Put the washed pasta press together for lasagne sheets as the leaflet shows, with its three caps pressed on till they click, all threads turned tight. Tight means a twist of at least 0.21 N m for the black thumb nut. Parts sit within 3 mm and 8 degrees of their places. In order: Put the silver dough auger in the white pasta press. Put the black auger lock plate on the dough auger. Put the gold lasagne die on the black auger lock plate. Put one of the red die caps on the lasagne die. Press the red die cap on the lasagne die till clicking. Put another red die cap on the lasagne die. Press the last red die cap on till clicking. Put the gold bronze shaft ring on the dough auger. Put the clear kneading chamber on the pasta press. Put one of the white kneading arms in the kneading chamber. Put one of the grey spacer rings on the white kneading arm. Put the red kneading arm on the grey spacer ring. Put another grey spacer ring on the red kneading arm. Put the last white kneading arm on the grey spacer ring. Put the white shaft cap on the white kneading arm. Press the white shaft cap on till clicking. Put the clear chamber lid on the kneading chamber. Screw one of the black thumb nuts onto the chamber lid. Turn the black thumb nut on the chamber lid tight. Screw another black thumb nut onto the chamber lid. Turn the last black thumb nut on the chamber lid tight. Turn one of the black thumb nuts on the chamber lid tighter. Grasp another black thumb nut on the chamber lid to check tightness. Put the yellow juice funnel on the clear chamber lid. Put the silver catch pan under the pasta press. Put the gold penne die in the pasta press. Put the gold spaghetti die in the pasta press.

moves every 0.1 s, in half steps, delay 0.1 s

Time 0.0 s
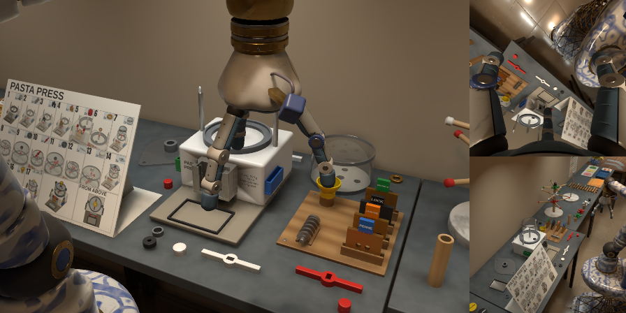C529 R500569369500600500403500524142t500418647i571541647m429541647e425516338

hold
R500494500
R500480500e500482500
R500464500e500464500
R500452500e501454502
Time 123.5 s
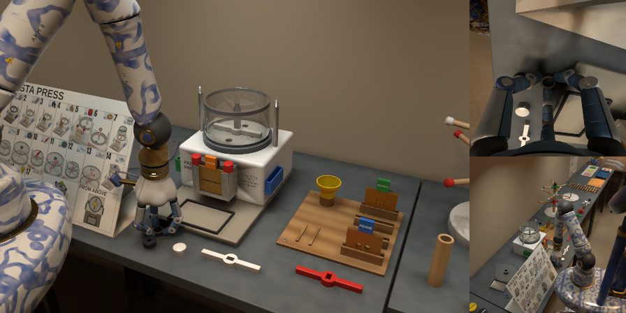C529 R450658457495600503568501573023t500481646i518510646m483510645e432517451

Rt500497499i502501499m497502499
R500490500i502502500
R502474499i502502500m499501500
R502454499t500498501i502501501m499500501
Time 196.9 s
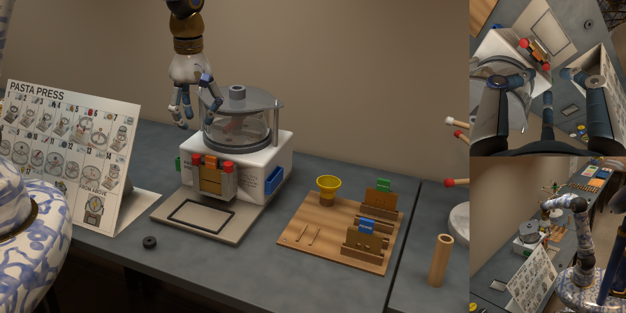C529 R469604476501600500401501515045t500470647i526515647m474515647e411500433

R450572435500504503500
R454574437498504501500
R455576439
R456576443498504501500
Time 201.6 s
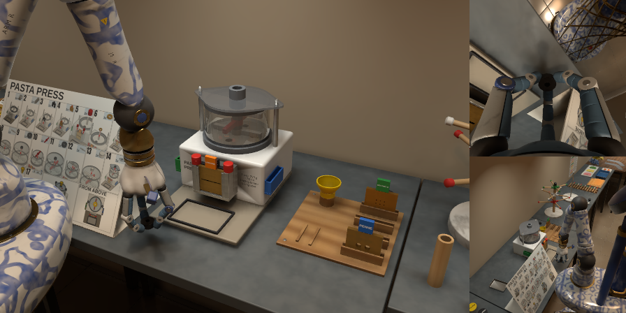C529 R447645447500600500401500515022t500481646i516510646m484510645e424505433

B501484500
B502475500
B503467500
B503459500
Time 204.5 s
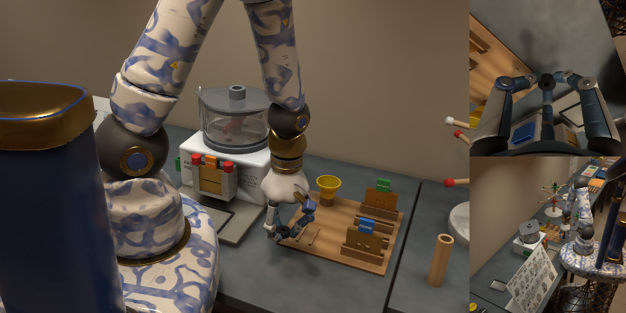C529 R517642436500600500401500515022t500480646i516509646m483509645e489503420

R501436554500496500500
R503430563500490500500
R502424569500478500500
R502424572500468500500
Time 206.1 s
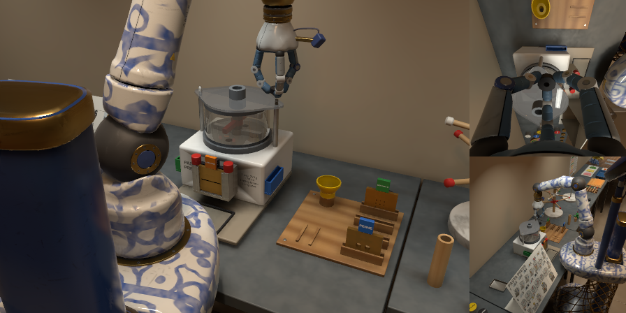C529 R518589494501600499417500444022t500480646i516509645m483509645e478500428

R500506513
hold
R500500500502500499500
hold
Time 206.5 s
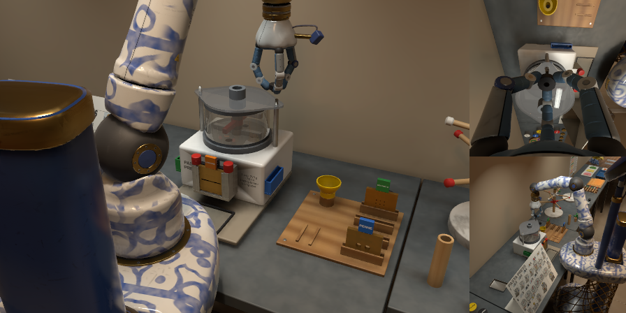C529 R518589498501600499418500443022t500480646i516509645m483509645e480502430

hold
R503506498
R505512496502500499500
R505514496503500498500
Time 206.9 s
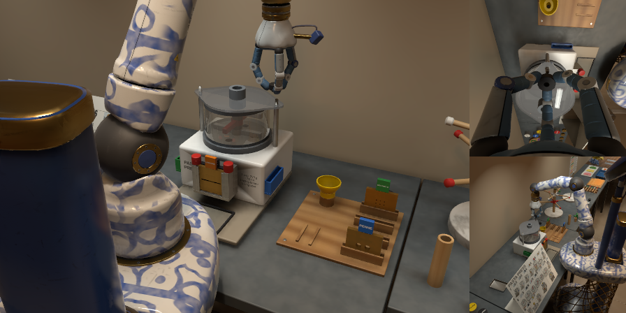C529 R518590498502600499418501443022t500480646i516509645m483509645e480502430

R505514496
R503514498503500500500t500524486i476481482
R502518499
R499516498
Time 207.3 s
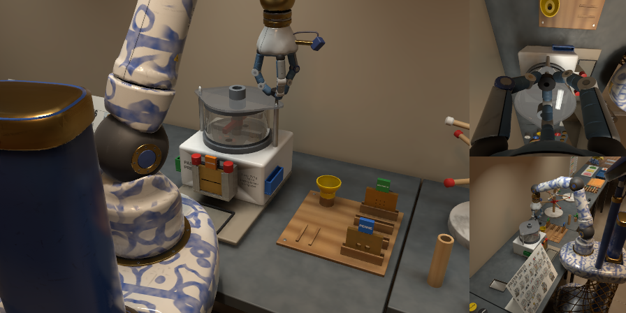C529 R519593497503600501418503443022t500480646i516509645m483509645e480502430

R500512500
R500508500t500525486
R500506500i475481481m524483483
hold
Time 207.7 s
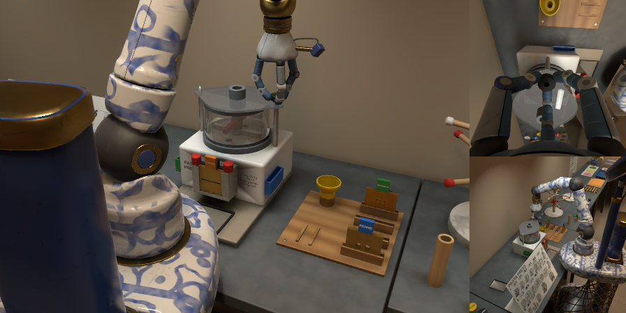C529 R518596497502600501418503443022t500480646i516508645m483509645e481502430

hold
R502502499499502498500t500522489i480483486m520485488
R502502499499506498500t500519490i483485488m517486490
R500502500500514500500t500517492i485486490m514488492
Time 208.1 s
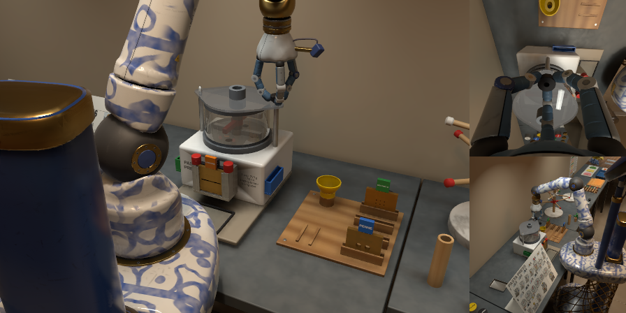C529 R518596497503600501417503444022t500480646i516508646m483509646e481502430

R500502500500524500500t500516493i487487492m512489493
R500502500500532500500t500515493i488488493m511490494
R501502502500538500500t500514493i489489493m510490494
R503502500500544500500t500514494i489490494m509491495
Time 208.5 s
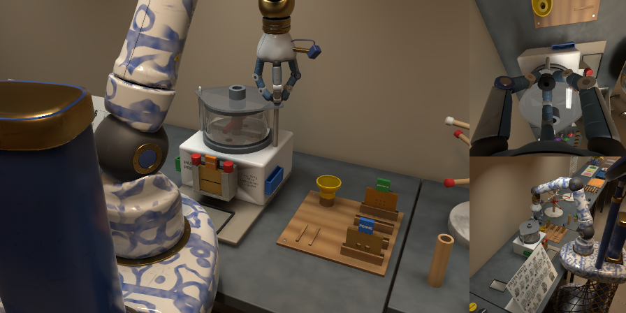C529 R518596497503600501409503460023t500480646i517508646m483509646e480502431

R503502500500552500500
R501502502500562500500t500513494i490491494
R501502502500576500500m508491495
R501502502500596500500
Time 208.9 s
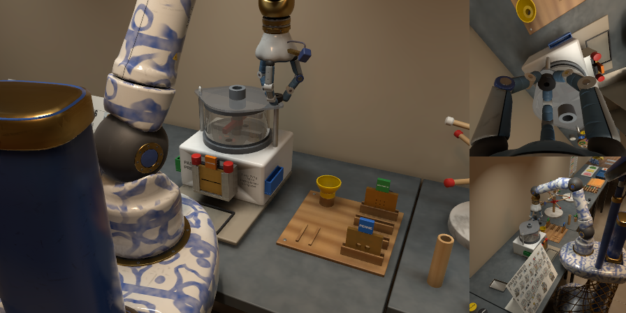C529 R518596498503600500400503506023t500480646i517508646m483509646e479502432

R501502502500612500500m508491496
R504502502498620501500
R504502502498624501500i490491495
R504502502499624498500
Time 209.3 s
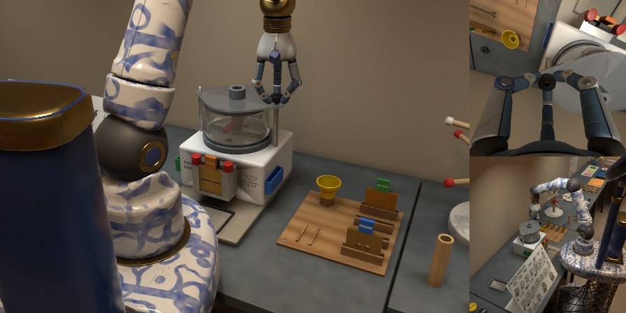C529 R518596498501600498437502578023t500480646i518508646m483509646e478503435

R503502500499624498500
R503502500500622500500
R504502499498624501500
R504502499498624501500
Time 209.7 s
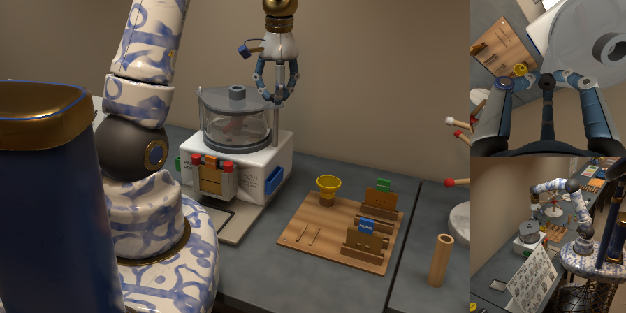C529 R519596498499600497521503598023t500480646i518508646m484510646e476503438

R503504500500624500500i489492494m506490496
R502502499499622498500
R503502498498622501500
R503504498498622501500
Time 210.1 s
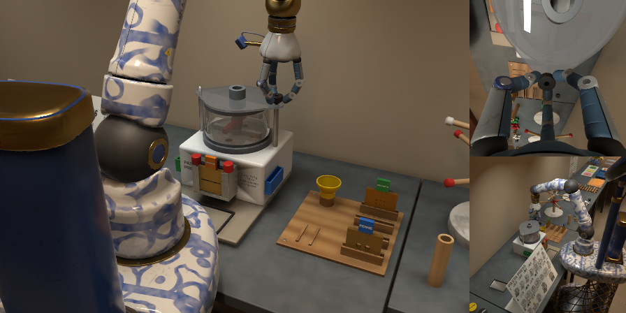C529 R519596498497600499589503545023t500479646i518507646m483509646e474503439

R502502499500620500500
R500502497499622498500
R500502497499624498500
R500502497500622500500
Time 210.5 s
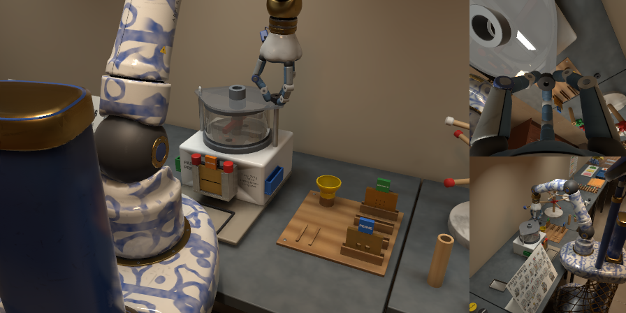C529 R519596497498600501595503470023t500479646i517507646m483508646e471503440

R499502498500620500500
R499504498498622501500
R499504498498622501500i489494495
R499502498499622498500
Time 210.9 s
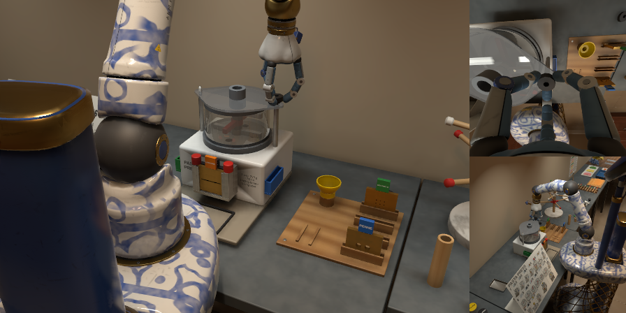C529 R519596497499600503528503404023t500479646i517508646m482508646e467502441

R498502501499614498500
R498504501500572500500
R500504500500530500500
Ri491492495m509491495
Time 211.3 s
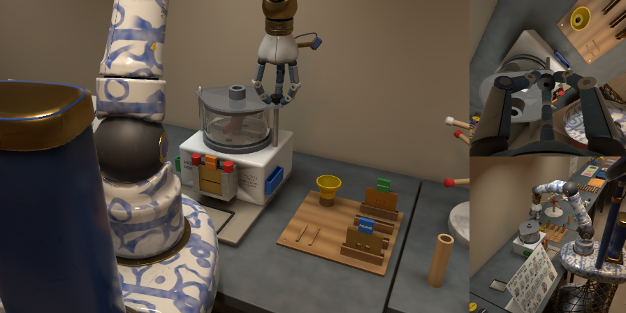C529 R519596497501600503474503404023t500479646i516509646m482508646e464502442

hold
Rt500510496i493494497m507494497
R500502500500498500500t500503499i498498499m502498499
Rt500499500i500501500m499500500
Rt500499500i501501500m499500500
R500504500500492500500t500499500i502501500m498501500
R501502502498454501500t500498500i502501500m498501500
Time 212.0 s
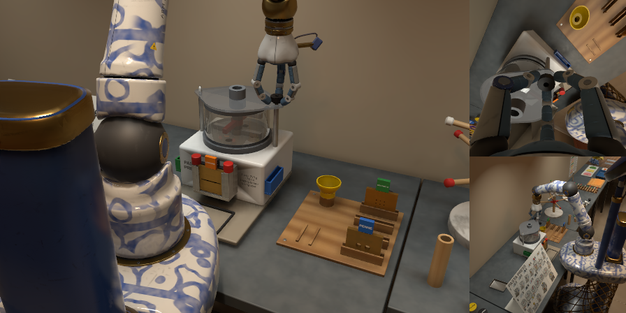C529 R519596497501600503476503403027t500477646i518510646m480509646e465502442

R501500502498412501500t500497500i503501500m497502500
R501500502501390502500m498501500
R500498500502384503500i503502500m498502500
R500498500501386502500m499502500
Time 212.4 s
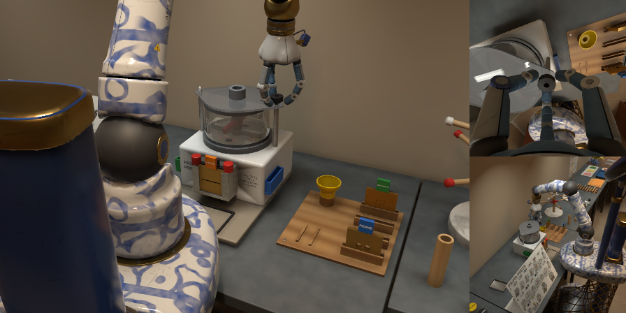C529 R519596497499600503536503407033t500474646i520511646m478511646e467503441

R501498502501386502500i502502500
R500500503501386504500
R500500500501384504500m500501500
R501500502502386503500
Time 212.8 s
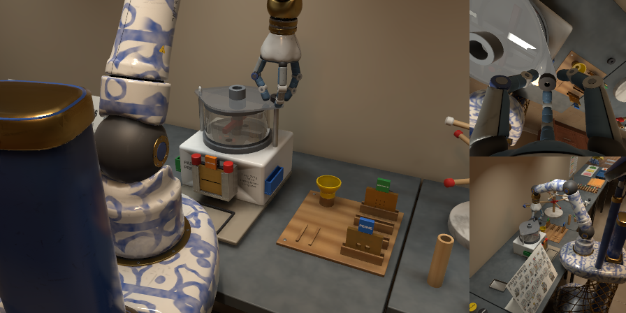C529 R519596497496600500593504464036t500474646i522513646m477512646e471503441

R500498500502386503500
R500498500502386503500
R501498502502384503500
R501500502504384502500t500499500
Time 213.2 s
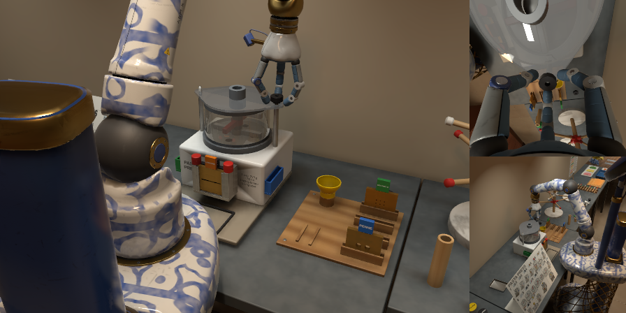C529 R519596497495600497590506544036t500474646i523513646m477513646e474504440

R500500500504386502500
R499500498502388503500
R500500500502386503500
R498500501502386503500
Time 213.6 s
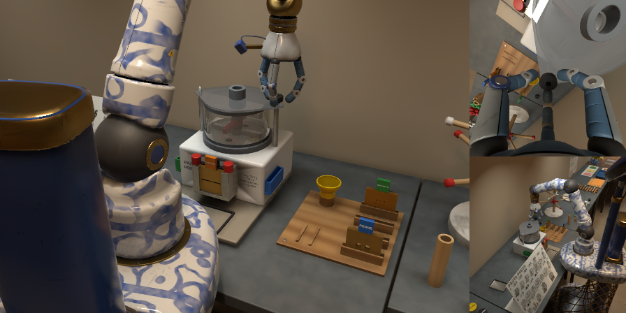C529 R519596498497600495517505598037t500473646i523513646m477513646e477504439

R500500500504386502500
R499500498504386502500
R500500500502386503500
R500498500502386503500
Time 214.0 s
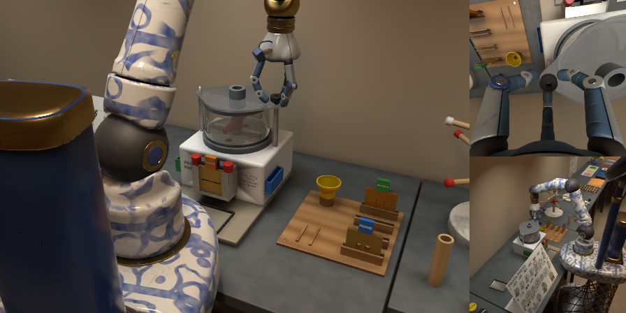C529 R519596497499600495440503580037t500473646i523513646m477513646e479504437

R500498500504384502500
R499500498504384502500
R499500498504386502500
R500500500502388503500
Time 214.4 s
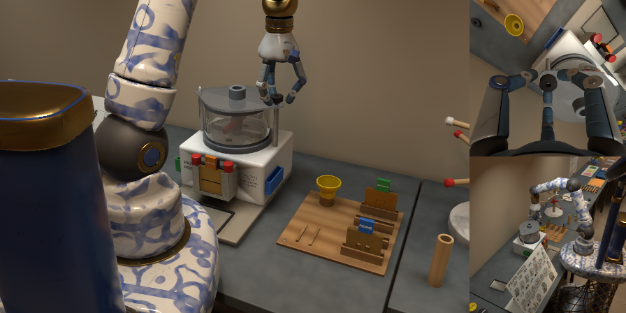C529 R519596497501600497402501519037t500473646i523513646m477513646e480503435

R500500500502386503500t500503500i499499500m502499500e518500484
R502500499504386502500t500505500i497498500m504498500
R502498499504394502500
R500498500501432502500t500505500i497498500m504498500
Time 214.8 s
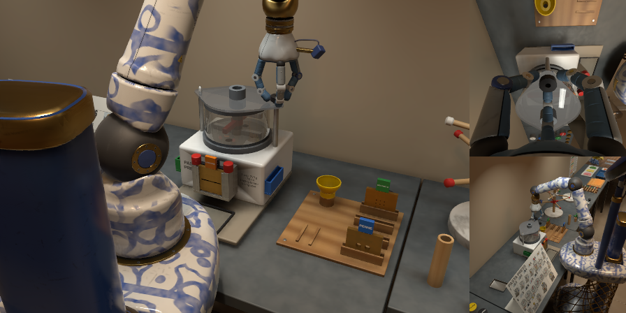C529 R519596497500600500425500434030t500477646i520512646m480512647e483503431

R500500500501474502500t500505500i497498500m499500500
Rt500500501i497498501m499501500
R499500498500508500500t500499500i497498501
R499500498500546500500i496498500
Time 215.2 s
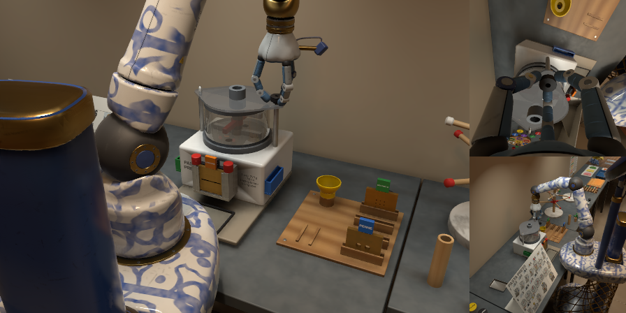C529 R519596498500600500433500426027t500479647i518510647m479512647e484503430

R500500500500588500500t500502499i499500499m501500500
R498500501500610500500t500506498i494498497m505497498
R498500501499616498500t500509497i489496495m510494496
R498500501499616498500t500511495i484493492m514491493
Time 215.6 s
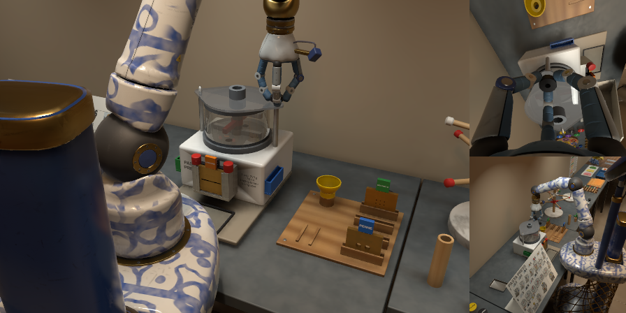C529 R519596497500600500401500490024t500482646i518508647m481512646e481503432

R500500503500614500500
R500500503500614500500
R500498503500614500500
R502498503500616500500
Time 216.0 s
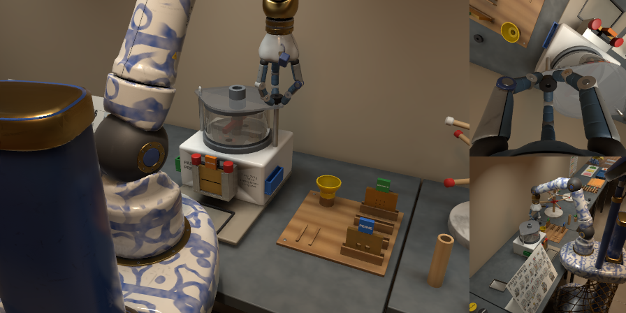C529 R519596497500600500418500558023t500482646i518507646m482512646e479502433

R502500503500616500500i484495493m511492494
R502500503500614500500
R504498502500614500500
R504500502500614500500
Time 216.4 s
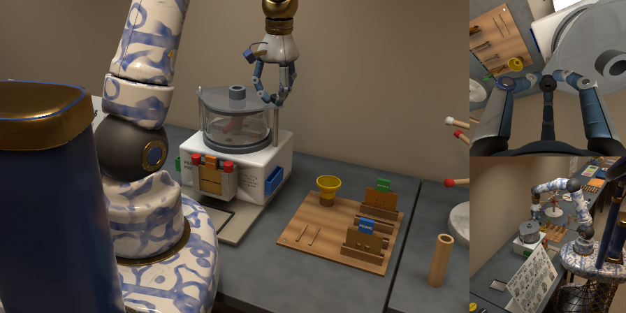C529 R518596497500600500488500599023t500482646i518507646m482512646e476502435

R504500502499614498500
R504500502499616498500
R506500501500616500500
R504500499500616500500
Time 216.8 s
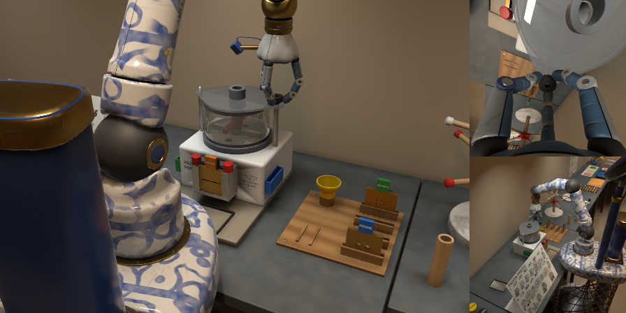C529 R518596498500600500572500569023t500482646i517507646m482511646e473502437

R504500499500616500500
R504500499499614498500
R503500498497614500500
R503500498497614500500
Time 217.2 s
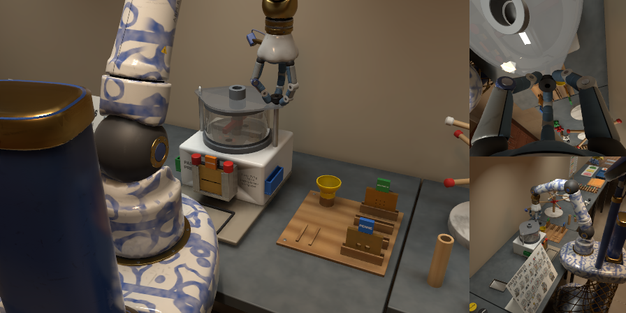C529 R519596498500600500600500493023t500481646i517507646m482511646e471502439

R503500498500616500500i484497493m511493495
R502500496499614498500
R502500496499614498500
R502500496498614501500
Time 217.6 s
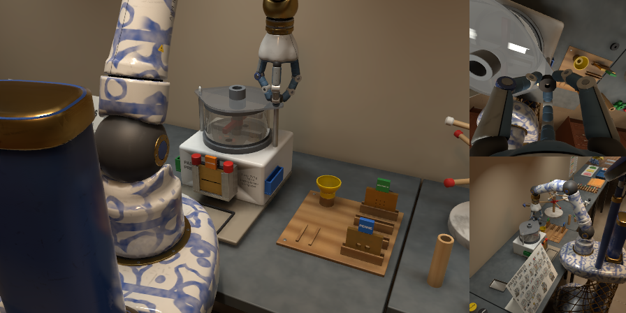C529 R519596498500600500562500422023t500482646i517507646m481511646e469503441

R499500496500616500500
R499500496497616500500
R498500497497606500500
R499500498500568500500
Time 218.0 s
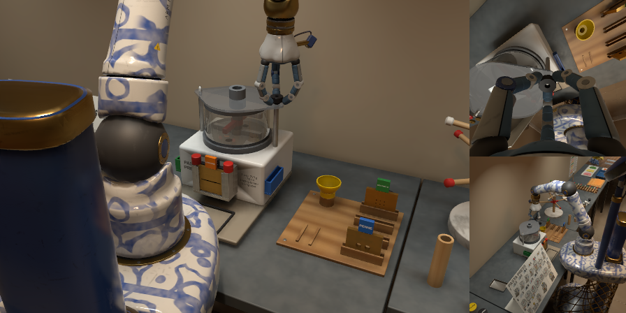C529 R519596498500600500485500401023t500482646i516508646m481511646e466503444

R499500498500526500500
hold
hold
Rt500508497i489496495m510495496
